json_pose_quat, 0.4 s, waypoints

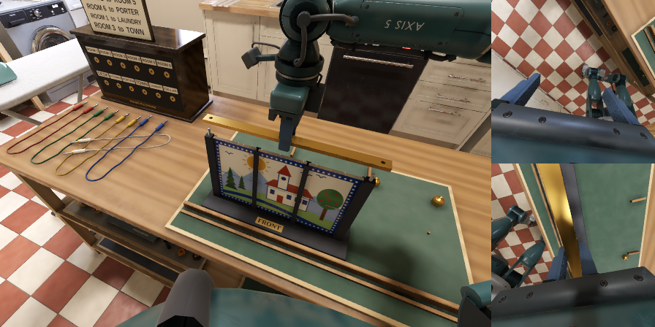R 435 -158 1053, 0 -1 -100, 83 -56 0, 22. L 316 373 1134, 0 0 -100, 0 -100 0, 110. Base. Head -11 45. Camera 109 -15 1337, 69 -14 -71, -19 -98 0
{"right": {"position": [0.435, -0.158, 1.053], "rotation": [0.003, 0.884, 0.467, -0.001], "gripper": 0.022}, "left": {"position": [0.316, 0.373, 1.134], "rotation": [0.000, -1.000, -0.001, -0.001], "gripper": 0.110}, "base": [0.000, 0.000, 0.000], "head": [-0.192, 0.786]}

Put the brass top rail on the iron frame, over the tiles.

{"right": {"position": [0.432, -0.153, 1.044], "rotation": [0.001, 0.884, 0.468, -0.002], "gripper": 0.000}, "left": {"position": [0.315, 0.373, 1.135]}, "head": [-0.190, 0.786]}
